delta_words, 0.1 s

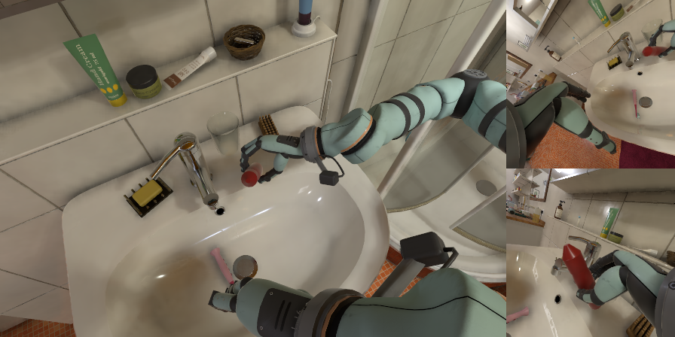R -35 485 297, -56 80 -24, -77 -38 51, 25, tips 13 21 104, 18 58 105, 3 59 105. L -5 338 33, 0 100 0, 94 0 -33, 81, tips 13 10 103, 18 -89 104, 3 -90 105. Camera 701, -6 84 53, 100 7 0

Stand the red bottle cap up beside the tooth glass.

R left 5 down 2 away 11 tipnear 6 cw 6 tipleft 3 close 15t501517495i500489497m500496499 L right 0
